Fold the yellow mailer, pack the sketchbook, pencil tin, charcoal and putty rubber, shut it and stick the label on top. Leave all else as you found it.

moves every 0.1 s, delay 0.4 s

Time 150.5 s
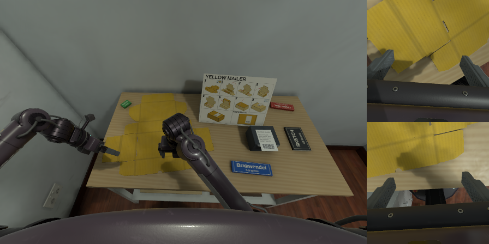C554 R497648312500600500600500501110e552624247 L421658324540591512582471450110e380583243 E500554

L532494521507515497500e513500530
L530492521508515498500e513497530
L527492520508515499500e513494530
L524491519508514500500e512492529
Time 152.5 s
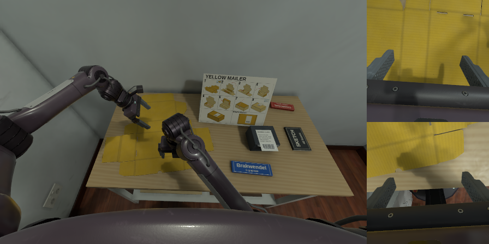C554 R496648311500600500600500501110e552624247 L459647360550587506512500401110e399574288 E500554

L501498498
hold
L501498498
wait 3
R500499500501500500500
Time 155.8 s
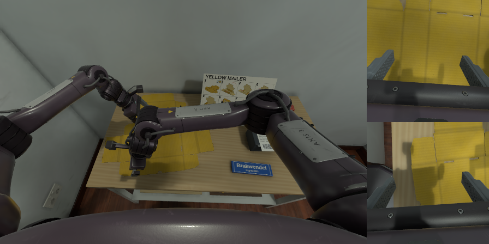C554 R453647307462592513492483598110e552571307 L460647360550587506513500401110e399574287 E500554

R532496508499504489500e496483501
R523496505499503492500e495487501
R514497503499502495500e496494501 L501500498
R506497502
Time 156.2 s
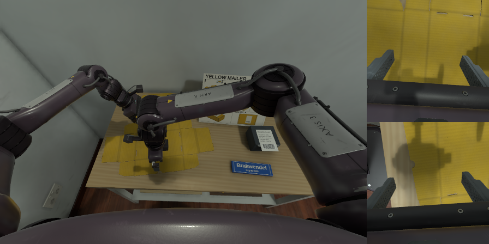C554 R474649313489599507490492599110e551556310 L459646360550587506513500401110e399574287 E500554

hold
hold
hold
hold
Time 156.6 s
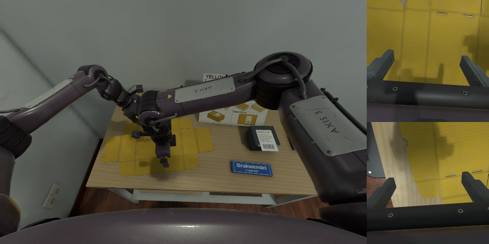C554 R485648316503600505494495600110e550550310 L460646360550587506513500401110e399574287 E500554

R501499498
hold
R502499498
hold
R501499499
hold
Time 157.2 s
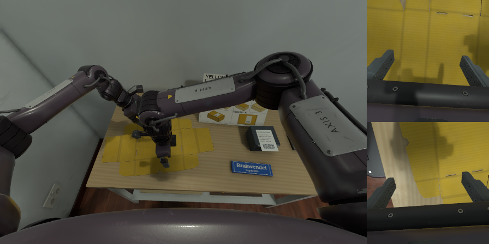C554 R485648316503600505494495600110e551550310 L460646360550587506513500401110e399574287 E500554

R500505499 L501504499
R500524499 L500518499
R500542500500500499500 L500530499
R501548501 L500534499
R500543500 L500534500
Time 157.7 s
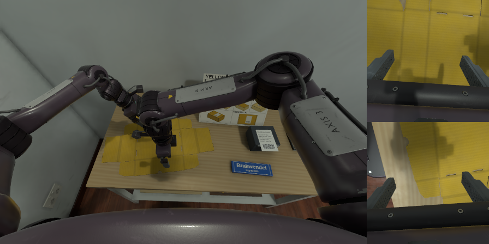C554 R485648316503600505494495600110e551550310 L460646360550587506513500401110e399574287 E500554

R501526499 L500535499
R502512498 L501532499501499500500
R501507498 L501524498
R501507499 L501517498
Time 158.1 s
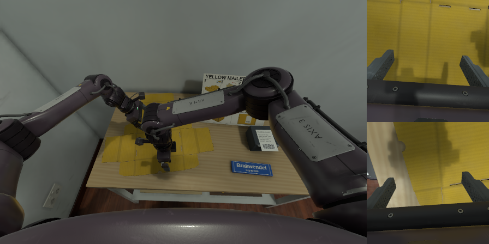C554 R485664316504600505494495600110e547560309 L459658360550587506512500401110e402578288 E500554

R501507500 L501511499
R501506499 L500506499
R500503499 L501504499
L501504499
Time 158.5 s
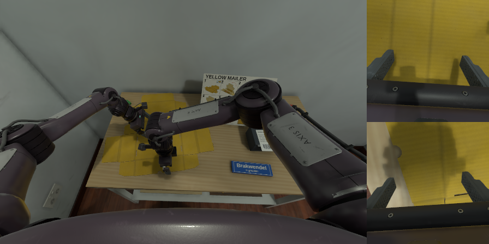C554 R485672316504600505494495600110e545565308 L459671360550587506513500401110e406583288 E500554

R501499499 L501503498
L501504497
R501499499 L501508495
Re498497500 L501511494
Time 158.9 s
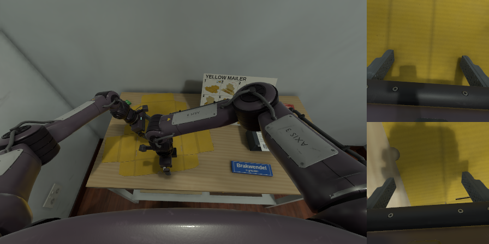C554 R485675316504600505494495600110e544567307 L459676360550586507513500401110e408585289 E500554

L501512493
hold
hold
hold
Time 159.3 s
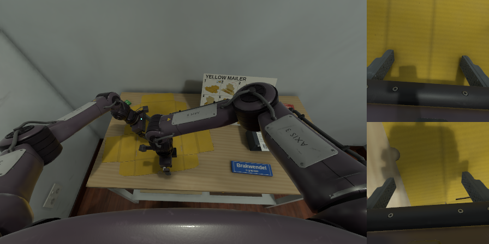C554 R485675316504600505494495600110e545567307 L459678360550586507513500401110e409585289 E500554

hold
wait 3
R502505502
R502511503
R501510502
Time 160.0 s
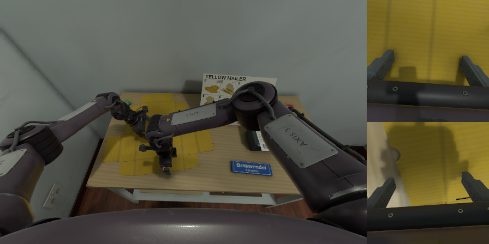C554 R484675317504600505494495600110e544566308 L459678361551586507513500401110e409585290 E500554

R500506502
R500503503
R500503506
R499502508
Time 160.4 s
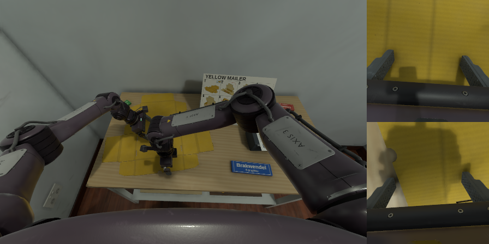C554 R485678318504600505494495600110e543568307 L459678361551586507513500401110e409585290 E500554

R499501510503501501500
R500499508503499506500
R499498507502498512500
R499496506501497516500
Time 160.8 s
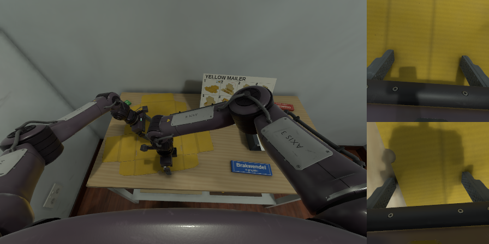C554 R484679318504600503493497600110e542569307 L459678361551586507513500401110e410585291 E500554

R498495506502495517500
R497492506505493514500
R496487506508493511500e521490502
R497482507510495508500
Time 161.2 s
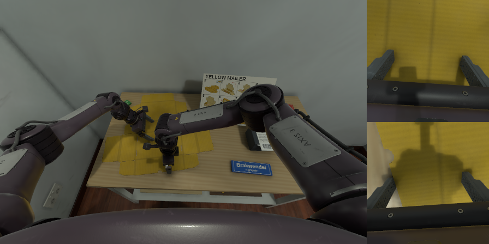C554 R484679319492600502491497600110e549568309 L459678361551586507513500401110e410585291 E500554

R498479509511498507500
R499477512512500507500
R499476515512501507500 L502512493
R498476519511502508500
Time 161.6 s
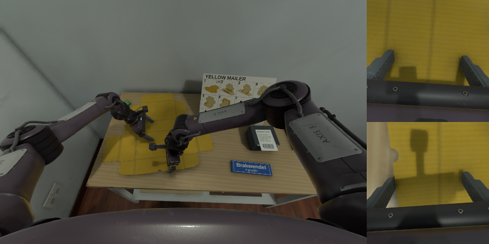C554 R482675319473596507482488598110e562566310 L459678361551586507514500401110e409585290 E500554

R498477524508502509500
R496481529502502509500
R495486530497501509500e510496498
R495491532494500506500e498496501
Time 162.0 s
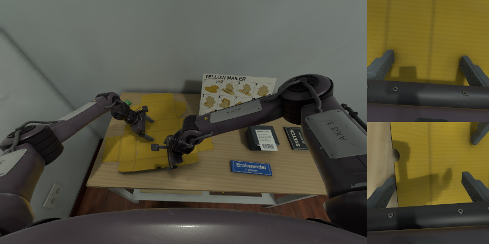C554 R482667321465592518482474595110e570562310 L458678361551586507514500401109e409585291 E500554

R496498532491500502500
R496505531491501500500
R496511529493501499500
R497516524494500499500
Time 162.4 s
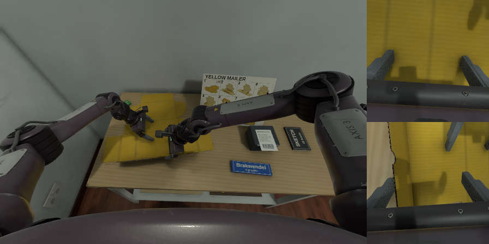C554 R481659332453586518487473595110e576559309 L459678361550586507514500401109e409585290 E500554

R499518519496500500500
R500518513498500500500
R500516509499501499500
R501510505
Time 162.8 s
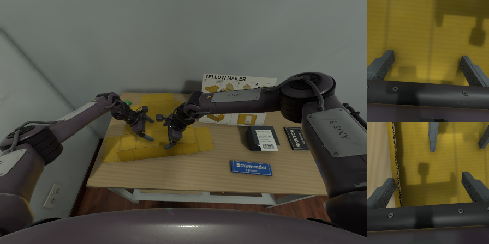C554 R479661343454588507487486598110e570561310 L459678361550586507514500401109e409585290 E500554

R501507503502500500500
hold
hold
R502504500503501500460
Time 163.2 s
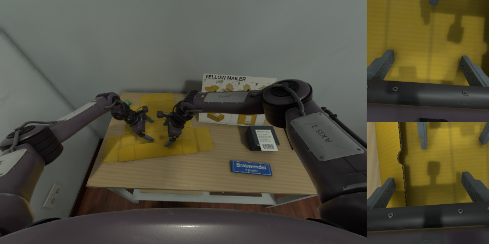C554 R478668349454589500487493599110e562566310 L459678361550586507514500401109e409585290 E500554

R503497489503501500460
R504490476502500500460e518489501
R505484465502500500500
R508480460500500500460
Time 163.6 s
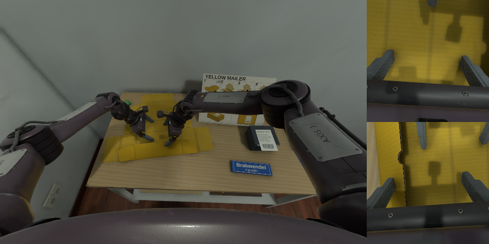C554 R478668349454589500487493599110e561566310 L459678361551586507514500401109e409585290 E500554

R519479464497500498468
R530481470495500497500
R534484472495500497500
R534488470495500498500e529486491
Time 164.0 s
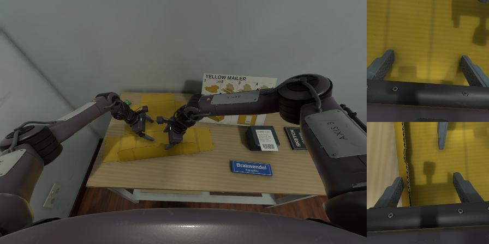C554 R480663337454589502487491599074e569562310 L459677361551586507514500401109e409585290 E500554

R533493467
R531498466
R528503467
R525510471
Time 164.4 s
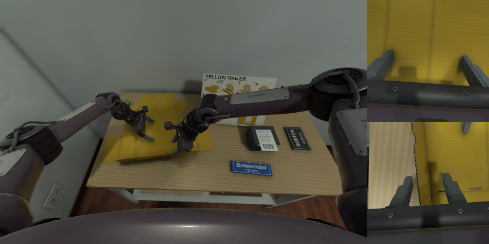C554 R491656325457590498488497599050e583556307 L459678361551586507514500401109e409585290 E500554

R519521480
R513531490e500514498
R507538502
R503538511e490525502
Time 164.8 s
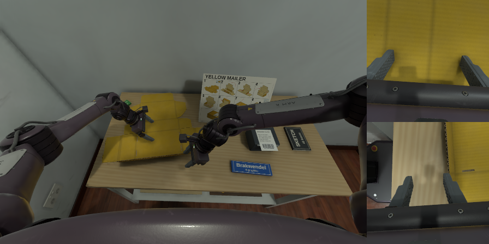C554 R506655309458591496488499599050e597554301 L458678361550586507514500401109e409585290 E500554

R502526521e492521501
R502510528500500500500e492510503
R503502528
R502500526
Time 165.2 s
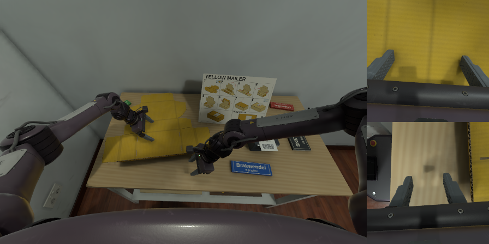C554 R511670307458591495488500599050e599560299 L459678361550586507514500401109e409585290 E500554

R496499525
R491499523
R485499519
R480499516
